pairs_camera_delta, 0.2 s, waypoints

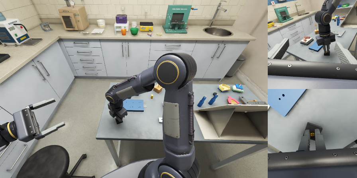R -92 182 692, 0 71 71, 74 48 -48, 11. L -321 97 464, 79 -38 48, 57 75 -35, 110. Base. Camera 644, 0 -71 -70

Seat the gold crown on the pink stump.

R: position x=+0 y=-9 z=-8 grip=-11 | L: position x=+0 y=+0 z=+0 rotation rx=+0.1 ry=+0.0 rz=+0.0 | base forward=+0 left=+0 turn_left=+0.0
